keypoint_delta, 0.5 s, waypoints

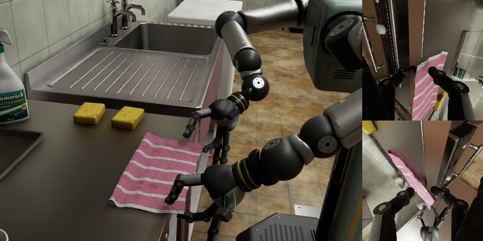R 55 504 890, -73 48 -49, 61 78 -13, 31, tips 0 -25 145, 23 103 129, 0 23 147, -23 103 129. L 14 505 618, -77 61 15, -60 -79 12, 22, tips 0 20 145, 23 -103 129, 0 -20 146, -23 -102 129. Camera 529, 2 45 89, 100 -4 0

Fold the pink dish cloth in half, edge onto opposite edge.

R506498499511513497489485502t500510500i500500500m500491500r500500500 L506499498508512499490488503t500491500i500501500m500507500r500500500
